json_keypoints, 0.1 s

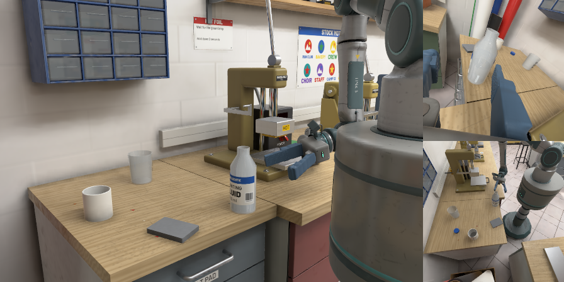R 410 -40 118, 44 87 -24, 90 -43 10, 90. Camera -180 662 380, 75 -63 -22, -65 -76 -1
{"arm": {"points": [357.6, -144.0, 146.0, 361.1, -16.5, 112.0, 459.8, -63.7, 123.3]}}

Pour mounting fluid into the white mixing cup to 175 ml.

{"arm": {"points": [350.8, -138.9, 126.5, 365.5, -10.0, 102.1, 459.5, -67.0, 105.7]}}
